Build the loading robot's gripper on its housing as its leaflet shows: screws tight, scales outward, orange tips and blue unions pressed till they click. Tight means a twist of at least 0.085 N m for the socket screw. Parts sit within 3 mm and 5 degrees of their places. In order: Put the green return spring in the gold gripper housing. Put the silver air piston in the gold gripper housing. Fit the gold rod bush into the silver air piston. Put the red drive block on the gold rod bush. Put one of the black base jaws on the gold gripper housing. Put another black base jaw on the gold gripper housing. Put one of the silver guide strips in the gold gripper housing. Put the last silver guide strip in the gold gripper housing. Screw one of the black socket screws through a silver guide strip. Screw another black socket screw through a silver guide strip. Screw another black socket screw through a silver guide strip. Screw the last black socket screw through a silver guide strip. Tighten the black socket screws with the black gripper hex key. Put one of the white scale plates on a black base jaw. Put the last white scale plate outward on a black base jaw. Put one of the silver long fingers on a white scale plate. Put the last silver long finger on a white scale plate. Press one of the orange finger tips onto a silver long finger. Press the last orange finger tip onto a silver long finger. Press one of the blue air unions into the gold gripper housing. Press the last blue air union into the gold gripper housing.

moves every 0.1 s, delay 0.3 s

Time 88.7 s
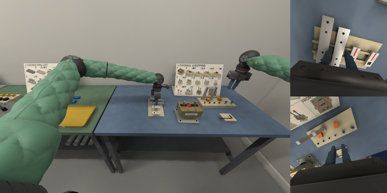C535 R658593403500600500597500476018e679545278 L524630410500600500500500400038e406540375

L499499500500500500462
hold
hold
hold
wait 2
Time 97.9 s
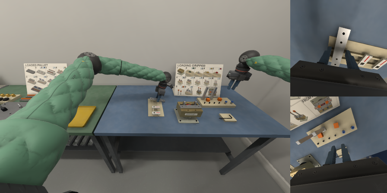C535 R658593403500600500597500476018e679545278 L528631422479598500498500400034e426537379

hold
hold
hold
hold
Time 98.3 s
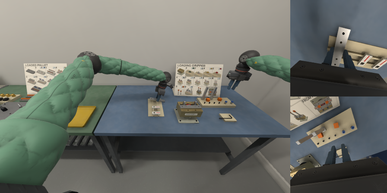C535 R658593403500600500597500476018e679545278 L528631422479598500498500400030e426537378

hold
L499493499
L500486498
L507476493500500499500
L516469486500500498500
L525469479500500497500e517491500
L531470475500500496500e521490500
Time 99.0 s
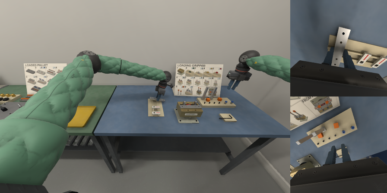C535 R658593403500600500597500476018e679545278 L528629421479598500498500400030e426535378

L533472474500500495500e521495501
L534474472500500495500e521497501
L533476472500500495500e522499501
L534476471500500495500e523497500
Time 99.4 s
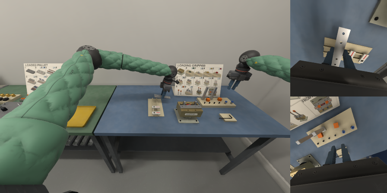C535 R658593403500600500597500476018e679545278 L538616414483599500499500400030e429529377

L535477471500501494500e525497500
L535478472500501495500e526499500
L535480470499500495500e529500500
L534484471499500496500e529500499
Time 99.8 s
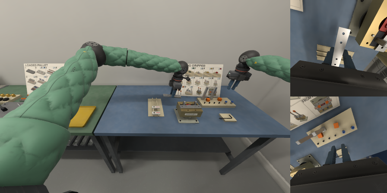C535 R658593403500600500597500476018e679545278 L554606401491600501498500400030e437525377

L529495476500500496500e528505500
L522506482
L510511490
L501511496
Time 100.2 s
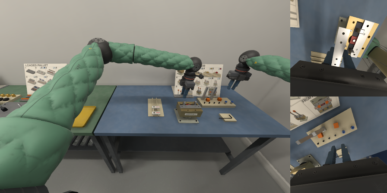C535 R658593403500600500597500476018e679545278 L570598389497600500498500400030e446522376

L498506499
L498500499
hold
hold
